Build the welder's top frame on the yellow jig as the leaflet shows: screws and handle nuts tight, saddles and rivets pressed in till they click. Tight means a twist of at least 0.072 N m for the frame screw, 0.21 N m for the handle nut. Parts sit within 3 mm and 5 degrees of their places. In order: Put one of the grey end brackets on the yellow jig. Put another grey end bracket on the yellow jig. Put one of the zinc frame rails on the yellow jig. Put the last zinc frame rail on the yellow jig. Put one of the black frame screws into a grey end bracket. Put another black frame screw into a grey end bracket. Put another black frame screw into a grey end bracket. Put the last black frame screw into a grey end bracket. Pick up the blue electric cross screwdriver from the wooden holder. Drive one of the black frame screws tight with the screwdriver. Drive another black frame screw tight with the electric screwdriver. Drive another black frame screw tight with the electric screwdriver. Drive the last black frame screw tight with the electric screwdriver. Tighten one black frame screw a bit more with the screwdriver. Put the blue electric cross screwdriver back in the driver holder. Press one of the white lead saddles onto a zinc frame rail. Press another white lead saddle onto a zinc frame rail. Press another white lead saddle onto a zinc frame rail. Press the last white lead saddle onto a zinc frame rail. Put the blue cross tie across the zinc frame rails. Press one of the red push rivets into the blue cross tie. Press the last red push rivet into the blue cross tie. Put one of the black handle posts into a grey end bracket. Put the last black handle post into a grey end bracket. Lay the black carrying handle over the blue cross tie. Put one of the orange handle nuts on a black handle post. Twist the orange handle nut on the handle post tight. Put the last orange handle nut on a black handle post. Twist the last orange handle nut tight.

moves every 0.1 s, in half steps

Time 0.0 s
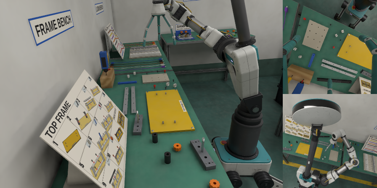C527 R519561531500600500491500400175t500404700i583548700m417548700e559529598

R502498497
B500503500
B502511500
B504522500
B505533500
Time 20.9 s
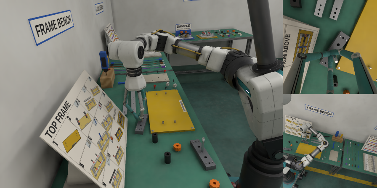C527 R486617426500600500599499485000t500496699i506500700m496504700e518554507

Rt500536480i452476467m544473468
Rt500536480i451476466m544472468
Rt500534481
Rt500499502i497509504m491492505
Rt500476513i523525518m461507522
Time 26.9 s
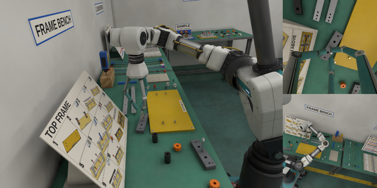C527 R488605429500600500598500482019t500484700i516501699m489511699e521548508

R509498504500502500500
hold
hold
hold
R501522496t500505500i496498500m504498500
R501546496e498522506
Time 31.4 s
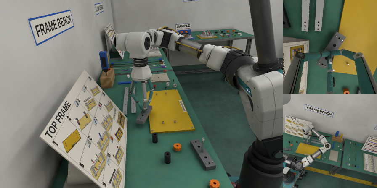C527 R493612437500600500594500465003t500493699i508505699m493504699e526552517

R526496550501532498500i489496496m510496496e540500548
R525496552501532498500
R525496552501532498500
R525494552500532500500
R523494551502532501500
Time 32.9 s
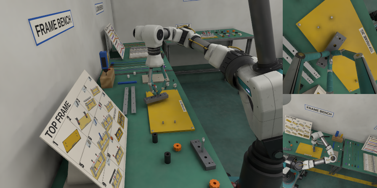C527 R508611472500600500546500411003t500493699i508505699m492504699e557557542

R523498551501532498500i490494496m511497496
R523498551502532501500
R525496552502532501500
R525494552500532500500
R523494551500532500500
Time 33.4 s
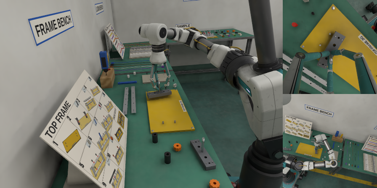C527 R514611485500600500520500402003t500494699i508505699m493505699e569561548

R522496545500528500500
R519496538502524501500i489495495m511496496
R515496528502518501500
R511496520500514500500
R507496510501508498500
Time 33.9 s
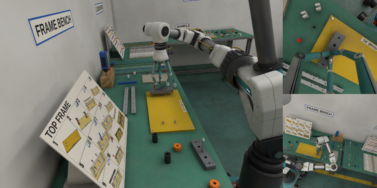C527 R517611492499600500504500400003t500494699i508505699m493505699e578564550

hold
hold
hold
R501498498499502502500t500505498i488496496m510495496
R498502499
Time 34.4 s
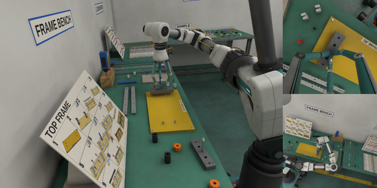C527 R517612493500600500503500400003t500493699i508505699m493505699e578564551

R498504499497504500500
R498504499497504500500
hold
hold
Ri489494496m512497496
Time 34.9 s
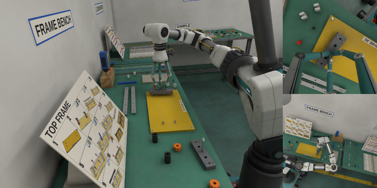C527 R517613493499600499501499400003t500494699i507506699m492504699e579565551

hold
hold
R502496497500498500500
R502496497500496500500
R504496498500492500500
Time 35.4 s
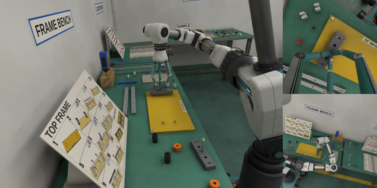C527 R517613493500600498502498400003t500494699i508505699m493505699e579565551

R504496498500490500500
R504496498500490500500
R502496497500490500500
R502496497502490501500
R502496497502492501500
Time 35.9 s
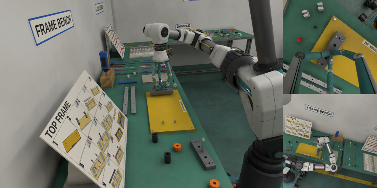C527 R517613493500600499510499401003t500494699i508505699m493505699e579565551

hold
R501496498500498500500
hold
hold
hold
Rt500504499i488495495m511496496
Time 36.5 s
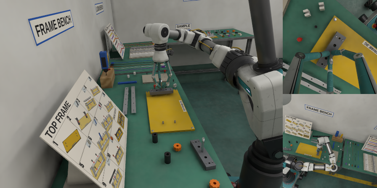C527 R517613493500600499511499401003t500494699i508505699m493505699e579565551

hold
hold
hold
hold
hold
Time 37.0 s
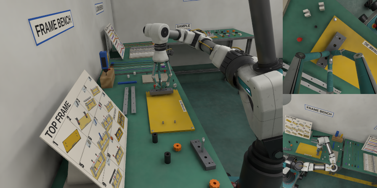C527 R517613493500600499511499401004t500493699i508505699m493505699e579565551

R502496497500502500500
R502496497500504500500
R502496497500506500500
R501498496500506500500
hold
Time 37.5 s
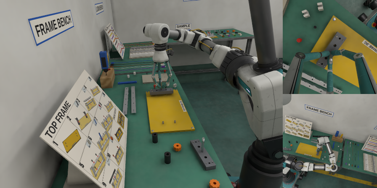C527 R517613493500600499509499400004t500493699i508505699m493505699e579565551

R501500498
R501500498
hold
R502500497
R502500497
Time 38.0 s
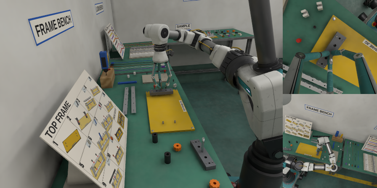C527 R517614493500600499508499400004t500493699i508505699m493505699e579565551

R502502497
R501504498
R501504498
R503506500
R504506498
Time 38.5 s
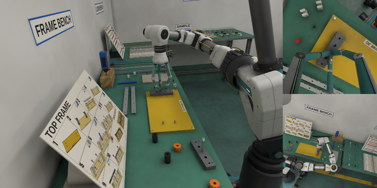C527 R517615493500600499508499400004t500493699i508505699m493505699e580566551

R502506497
hold
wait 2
R501502498t500503499i494498498m506498498
Rt500499500i499500500m500500501
Ri501500500m499501500
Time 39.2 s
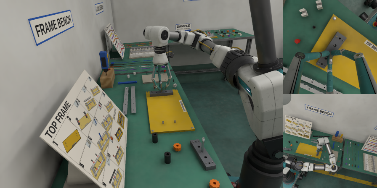C527 R517616493500600499508499400004t500492699i508505699m492504699e580566551

Rt500498500i501501500m499501500
Rt500498500i502501500m498501499
R502498497t500497500i502501500m498501500
Rt500492500i506504500m493504500
Ri505503500
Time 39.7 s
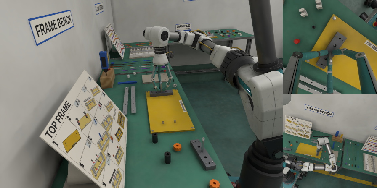C527 R517617493500600499508499400017t500485699i513508699m487508699e580566551

Rt500494500i504502500
hold
hold
hold
R501482498
R501466498
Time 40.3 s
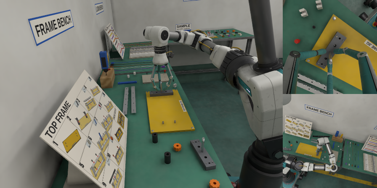C527 R517615493500600498508498400024t500481699i515509699m484509699e580566551

R502444497
R503430495e491476496
R504426483500496500500
R509434467502488501500
R512456438502476501500
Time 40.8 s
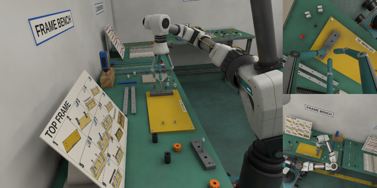C527 R518602489499600499512499401024t500481699i515509699m484509699e576561550

R514476412500464500500
R516488394500458500500e435468474
R518492388501456498500
R521492387501456498500
R521492387500454500500e427462458
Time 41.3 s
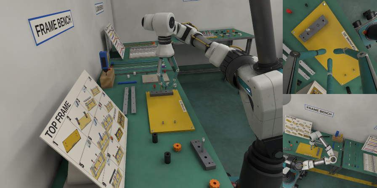C527 R521599467500600500543500410024t500481699i515509699m484509699e560553543

R521492387500454500500
R520492389500456500500
R520492389498456499500
R520492389498456499500
R520494389498456499500
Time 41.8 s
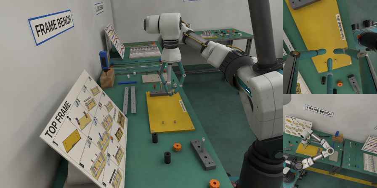C527 R524598442500600500571500430024t500481699i515509699m484509699e541543528

R518494388500456500500e427470416
R520494389499456502500
R522494390500454500500
R526498391498454499500
R532504390498456499500
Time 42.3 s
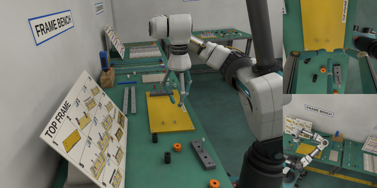C527 R528597418500600501591500459024t500481699i515509699m484509699e524536506

R536510391497456500500
R539514390499456502500
R540516391499456502500
R540516391498456499500e466500390
R540516391498456499500
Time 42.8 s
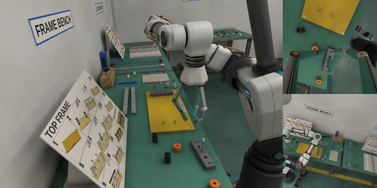C527 R536601394500600501600500492024t500481699i516509699m484509699e514534480

R536514393498456499500
R530514409500462500500
R525510430498472499500
R517504458497484500500
hold
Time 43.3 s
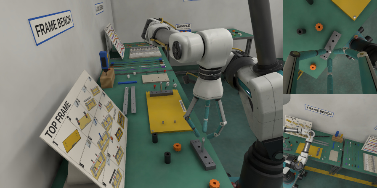C527 R541603378501600501599499515024t500481699i516509699m484509699e510534459

hold
hold
R501508498t500502500i499499500m501499500
R501520498t500503499i496498499m503498499
R502536501t500507498i491495497m509495497
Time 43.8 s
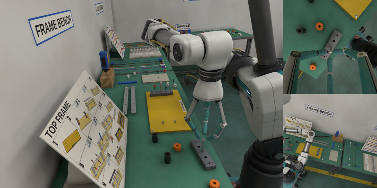C527 R541606377500600500599500515019t500484699i513508699m486508698e510535459

R502546501t500500501i500499500m501500500
R502552501t500503499i497498499m503498499
R500552500t500497501i504502502m496502502
R502544501
R501532498
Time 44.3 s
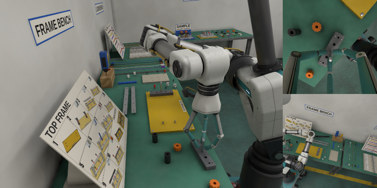C527 R540617378500600500599500515018t500484699i513507699m487508699e508540459

R504518498
hold
R501500498
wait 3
Rt500502500i498499500m502499500
Rt500504500i496498500m504498500
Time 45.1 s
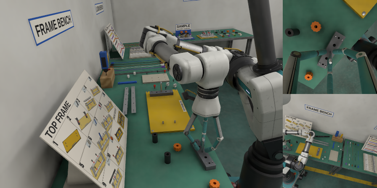C527 R540618378500600500599500515018t500484699i513508699m487508699e507541459

hold
Rt500504500i496498500m504498500
Rt500504500i497498500m503498500
Rt500499500i499499500m501500500
Rt500503499i494497498m505497498
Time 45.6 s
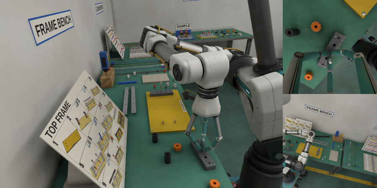C527 R541618378500600500599500515008t500490699i509505700m491505699e507541459

Rt500506498i490494496m509495496
hold
Rt500505498i490495495m510495496
Ri490495496
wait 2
R501496498
R501492498
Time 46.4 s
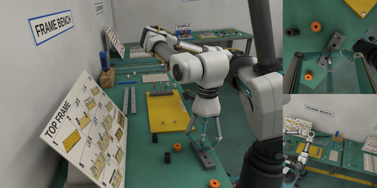C527 R540618378500600500599500515004t500492698i508504699m492504698e507541459

R501488498
R502484497
R502484497
R501486498
R501490498
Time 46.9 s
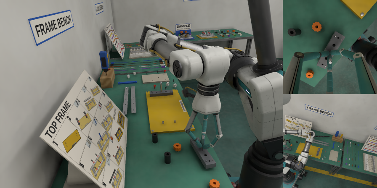C527 R540616378500600500599500515004t500492698i508504699m492504698e508540459

Ri489496496m510496497
hold
hold
R502494497
R502490497
